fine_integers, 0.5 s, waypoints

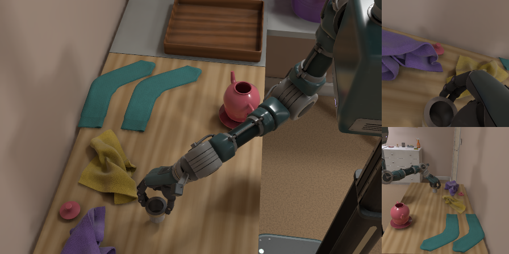R 482 94 87, 8 27 -96, 95 -31 0, 52, tips 15 11 124, 24 77 125, 6 78 125, -9 41 57, -21 40 52. Base. Camera 314 675 1135, 8 -63 -77, -99 -13 0
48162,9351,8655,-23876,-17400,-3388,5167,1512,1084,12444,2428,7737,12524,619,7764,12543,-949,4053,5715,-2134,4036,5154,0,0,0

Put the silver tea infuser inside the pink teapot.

49636,-194,14187,-23231,-18106,-3328,3720,1605,2448,12335,2269,7065,12512,606,7072,12429,-1013,4312,5559,-2164,4208,5105,-1,-18,-1
